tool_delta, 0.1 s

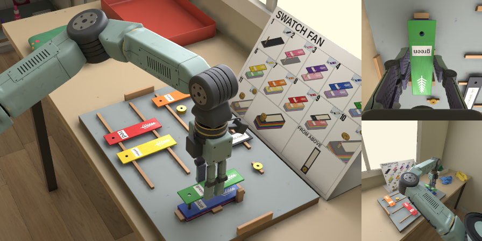R 65 810 790, 0 100 -1, -50 0 87, 39. Base. Camera 903, 1 63 78, 100 -1 0

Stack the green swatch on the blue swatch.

R500500504500500500491 B500500500
